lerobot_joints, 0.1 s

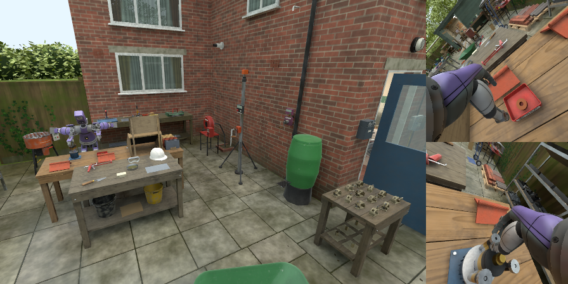R joints 141 37 -99 109 68 -95 101, 555 -137 976, 0 0 -100, 85 -52 0, 18, tips 14 29 124, 23 63 125, 6 62 125, -10 42 56. L joints 140 66 -89 127 69 -84 60, 494 232 1003, 3 9 -100, -100 -1 -3, 49, tips 15 -3 124, 15 -90 125, 6 -44 74, -10 -40 66. Torso joints 334. Base. Camera 4045 543 2097, -85 40 -34, 42 91 1
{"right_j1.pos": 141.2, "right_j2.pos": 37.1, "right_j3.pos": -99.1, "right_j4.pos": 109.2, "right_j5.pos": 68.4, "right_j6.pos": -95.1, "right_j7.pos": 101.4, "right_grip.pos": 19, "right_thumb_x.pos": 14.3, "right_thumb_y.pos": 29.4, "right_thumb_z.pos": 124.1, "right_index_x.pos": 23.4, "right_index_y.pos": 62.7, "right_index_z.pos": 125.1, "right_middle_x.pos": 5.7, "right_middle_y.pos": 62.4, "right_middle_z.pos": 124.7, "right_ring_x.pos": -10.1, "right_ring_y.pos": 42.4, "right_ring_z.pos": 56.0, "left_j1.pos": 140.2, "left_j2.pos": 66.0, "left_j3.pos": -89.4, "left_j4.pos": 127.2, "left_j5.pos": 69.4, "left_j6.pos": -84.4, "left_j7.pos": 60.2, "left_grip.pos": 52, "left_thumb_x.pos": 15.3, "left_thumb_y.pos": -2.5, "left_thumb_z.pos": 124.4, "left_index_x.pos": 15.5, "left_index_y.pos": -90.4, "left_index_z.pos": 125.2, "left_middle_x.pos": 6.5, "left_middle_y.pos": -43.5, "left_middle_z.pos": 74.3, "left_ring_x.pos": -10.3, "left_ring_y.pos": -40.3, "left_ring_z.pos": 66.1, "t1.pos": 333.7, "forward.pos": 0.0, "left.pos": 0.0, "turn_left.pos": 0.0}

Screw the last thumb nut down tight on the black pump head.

{"right_j1.pos": 145.0, "right_j2.pos": 26.6, "right_j3.pos": -106.2, "right_j4.pos": 97.9, "right_j5.pos": 79.5, "right_j6.pos": -104.6, "right_j7.pos": 125.6, "right_grip.pos": 4, "right_thumb_x.pos": 15.4, "right_thumb_y.pos": 45.0, "right_thumb_z.pos": 119.8, "right_index_x.pos": 22.2, "right_index_y.pos": 55.4, "right_index_z.pos": 122.9, "right_middle_x.pos": 6.0, "right_middle_y.pos": 57.0, "right_middle_z.pos": 122.2, "right_ring_x.pos": -10.1, "right_ring_y.pos": 42.5, "right_ring_z.pos": 55.9, "left_j1.pos": 140.1, "left_j2.pos": 66.0, "left_j3.pos": -89.4, "left_j4.pos": 127.2, "left_j5.pos": 69.3, "left_j6.pos": -84.2, "left_j7.pos": 60.2, "left_grip.pos": 51, "left_thumb_x.pos": 15.2, "left_thumb_y.pos": -2.6, "left_thumb_z.pos": 124.4, "left_index_x.pos": 15.5, "left_index_y.pos": -90.6, "left_index_z.pos": 125.2, "left_middle_x.pos": 6.4, "left_middle_y.pos": -43.6, "left_middle_z.pos": 74.3, "left_ring_x.pos": -10.3, "left_ring_y.pos": -40.2, "left_ring_z.pos": 66.2, "t1.pos": 334.4, "forward.pos": -0.1, "left.pos": 0.1, "turn_left.pos": 0.0}
